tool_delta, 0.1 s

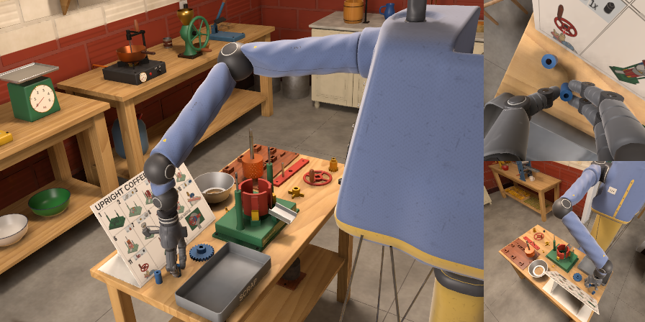R -275 1030 1239, 0 100 0, 6 0 100, 13, tips 0 -18 177, 15 17 179, -15 17 179. Base. Camera 1057, -3 47 88, 100 6 0

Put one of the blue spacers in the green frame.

R500500500500500500487t500509497i500495498m500495498 B500500500
